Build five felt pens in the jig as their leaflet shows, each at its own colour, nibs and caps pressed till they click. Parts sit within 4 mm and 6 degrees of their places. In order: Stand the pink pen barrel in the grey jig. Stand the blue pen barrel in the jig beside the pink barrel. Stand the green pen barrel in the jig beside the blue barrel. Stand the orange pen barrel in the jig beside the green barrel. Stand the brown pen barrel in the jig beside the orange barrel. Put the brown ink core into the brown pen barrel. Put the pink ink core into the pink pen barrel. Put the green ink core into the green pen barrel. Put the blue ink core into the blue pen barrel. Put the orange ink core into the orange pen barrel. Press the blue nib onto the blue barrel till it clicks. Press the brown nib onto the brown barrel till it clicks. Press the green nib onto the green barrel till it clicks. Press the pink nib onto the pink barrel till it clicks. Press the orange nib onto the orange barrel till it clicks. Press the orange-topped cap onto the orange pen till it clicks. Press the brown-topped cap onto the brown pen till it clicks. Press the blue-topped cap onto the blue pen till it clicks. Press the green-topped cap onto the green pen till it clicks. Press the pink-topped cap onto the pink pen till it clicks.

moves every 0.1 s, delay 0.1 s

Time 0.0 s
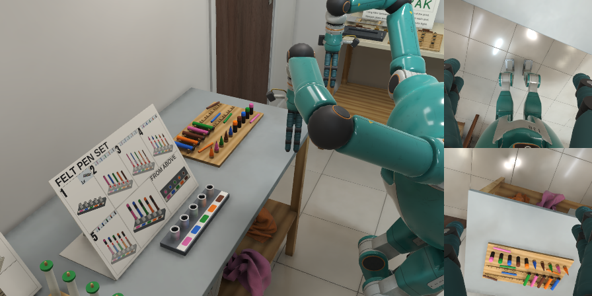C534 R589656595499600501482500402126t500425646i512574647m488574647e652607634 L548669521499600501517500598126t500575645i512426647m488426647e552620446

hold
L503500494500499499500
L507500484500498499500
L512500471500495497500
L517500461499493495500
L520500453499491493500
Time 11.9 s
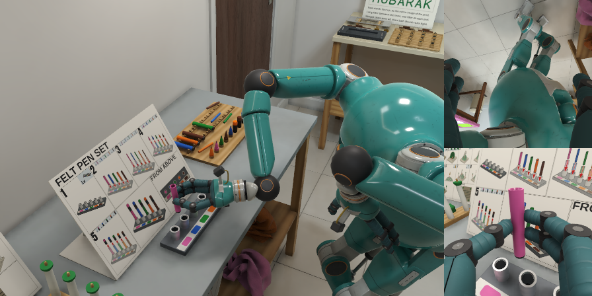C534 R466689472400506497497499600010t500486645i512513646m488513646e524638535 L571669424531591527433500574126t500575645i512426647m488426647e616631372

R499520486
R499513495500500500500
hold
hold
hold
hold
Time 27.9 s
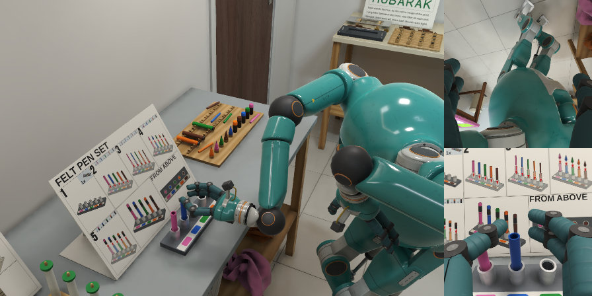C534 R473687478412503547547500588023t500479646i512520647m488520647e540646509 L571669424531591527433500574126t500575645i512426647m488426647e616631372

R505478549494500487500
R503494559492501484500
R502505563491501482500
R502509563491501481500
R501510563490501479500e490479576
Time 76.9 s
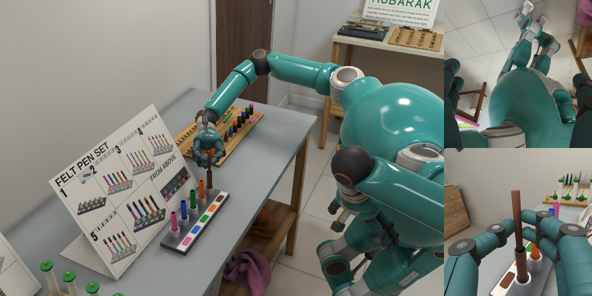C534 R486687512504501400400501496004t500489645i512510647m488510647e534655616 L571669424531591527433500574126t500575645i512426647m488426647e616631372

R500508500
R500505500
R500502500
hold
hold
Rt500509496i500492496m500493497
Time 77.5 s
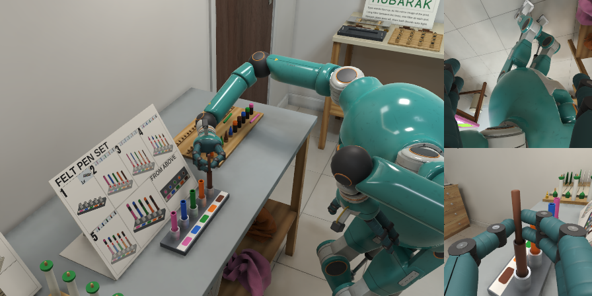C534 R486690512504501400400501496004t500489645i512510647m488510647e534657615 L571669424531591527433500574126t500575645i512426647m488426647e616631372

Rt500503499i500497499m500497499
Rt500499500i500501500m500501500
Rt500498500i500502500m500502500
Rt500497500i500504500m500504500
Rt500496500i500504500m500504500
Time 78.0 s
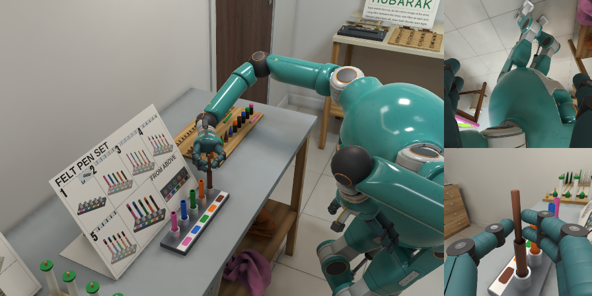C534 R486690512504501400400501496008t500487646i512512647m488512647e534657615 L571669424531591527433500574126t500575645i512426647m488426647e616631372

Rt500495500i500506500m500505500
Ri500504500
hold
hold
hold
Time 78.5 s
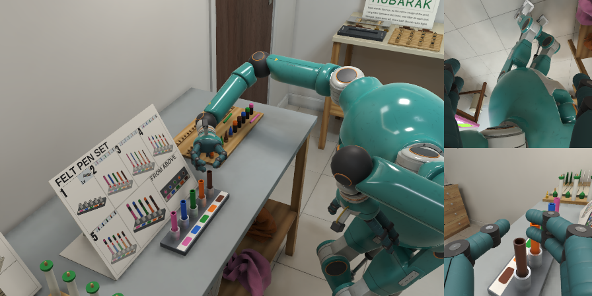C534 R486690512504501400400501496018t500482646i512517647m488517647e534657615 L571669424531591527433500574126t500575645i512426647m488426647e616631372

hold
R500499502
R501494509500499500500
R503490519502498500500t500496500i500504500m500504500
R507492531506496501500t500488500i500512500m500512500
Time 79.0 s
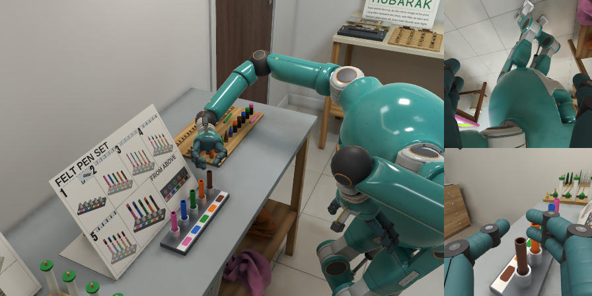C534 R486688515505501400400502495019t500482646i512517647m488517647e534656616 L570669424531591527433500574126t500575645i512426647m488426647e616632372

R511496541510493502500t500480500i500520500m500520500
R516500549514489502500t500475500i500525500m500525500
R519504553518486503500t500478500i500523500m500523500
R519506553520484505500
R519506552521483507500i500508499
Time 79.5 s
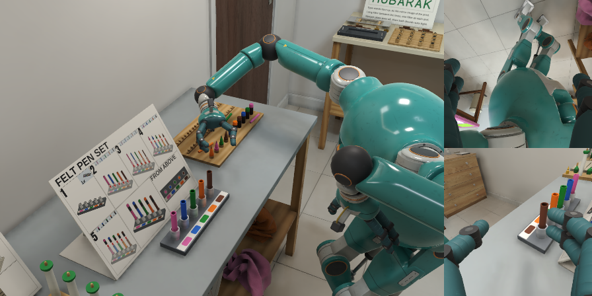C534 R495688539522526406403501478074t500454646i512545647m488545647e543645625 L571669424531591527433500574126t500575645i512426647m488426647e616631372

R519506549522483509500
R518506546521483510500
R517505545521483510500
R517506544520483512500e513485506
R518506543519483513500
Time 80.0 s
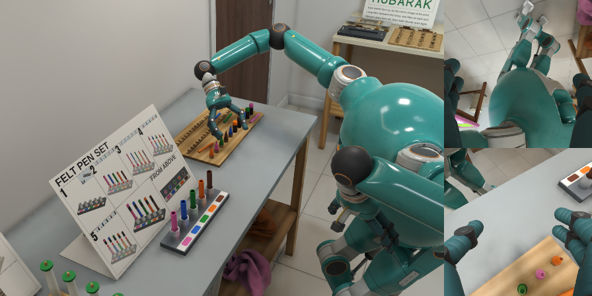C534 R506692566538564434413500450083t500450646i512550646m488549647e550636629 L571669424531591527433500574126t500575645i512426647m488426647e616631372

R519505543518482514500
R519506544517483515500
R518506544516483516500
R520506546515483517500
R521507548514484518500
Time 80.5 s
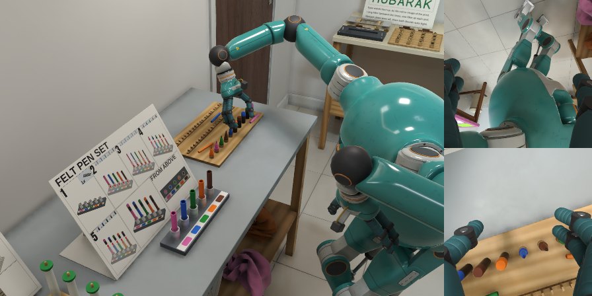C534 R517696591531590471434499425083t500450646i512550646m488550647e564632636 L571669424531591527433500574126t500575645i512426647m488426647e616631372

R522508551513485518500
R523509552511486518500
R521509548508488515500e555513511
R517509541506491511500
R512511529504494507500
